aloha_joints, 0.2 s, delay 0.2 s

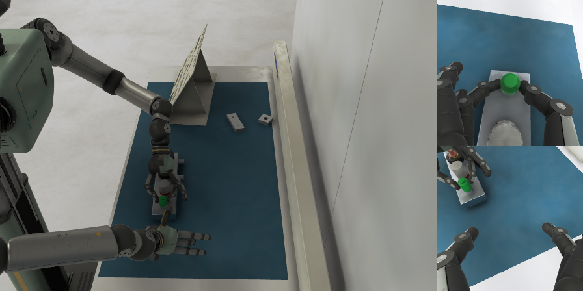R joints 73 71 -98 104 -32 18 143, 526 -240 1036, 25 67 -70, 94 -34 0, 96, tips 0 -58 145, 23 102 129, 0 56 146, -23 100 132. L joints 28 31 -47 100 -59 -14 126, 462 -38 971, 7 -75 -66, -100 -9 0, 22, tips 0 20 144, 23 -75 146, 0 -19 146, -23 -75 146. Torso joints 902. Base. Camera 687 -1052 2095, -3 75 -66, 100 2 -1
[0.492, 0.537, -0.826, 1.748, -1.025, -0.244, 2.193, 0.17, 0.000, 0.020, 0.144, 0.023, -0.075, 0.146, 0.000, -0.019, 0.146, -0.023, -0.075, 0.146, 1.280, 1.244, -1.715, 1.818, -0.554, 0.310, 2.500, 0.76, 0.000, -0.058, 0.145, 0.023, 0.102, 0.129, 0.000, 0.056, 0.146, -0.023, 0.100, 0.132, 0.902, 0.000, 0.000, 0.000]

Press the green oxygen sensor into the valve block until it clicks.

[0.497, 0.543, -0.818, 1.772, -1.039, -0.246, 2.219, 0.07, 0.000, 0.015, 0.142, 0.023, -0.076, 0.146, 0.000, -0.009, 0.142, -0.023, -0.077, 0.146, 1.279, 1.247, -1.715, 1.824, -0.553, 0.307, 2.500, 0.76, 0.000, -0.058, 0.145, 0.023, 0.102, 0.129, 0.000, 0.056, 0.146, -0.023, 0.104, 0.128, 0.903, 0.000, 0.000, 0.000]
